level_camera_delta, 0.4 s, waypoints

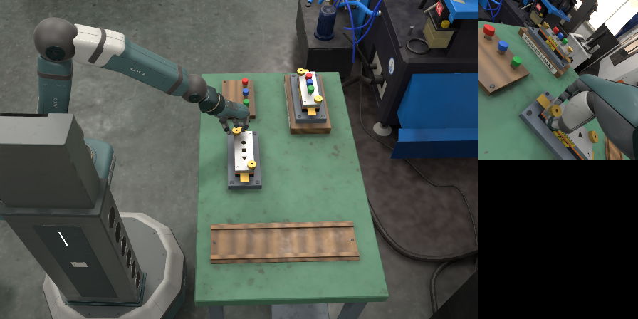R -2 1095 940, 3 100 -2, 98 -2 18, 15, tips 15 26 124, 15 69 125, 7 43 69. Base. Camera 1171, 1 80 60, 100 -1 0

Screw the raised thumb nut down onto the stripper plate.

R508498501501501501501t500500500i500500500m499501505 B500500500
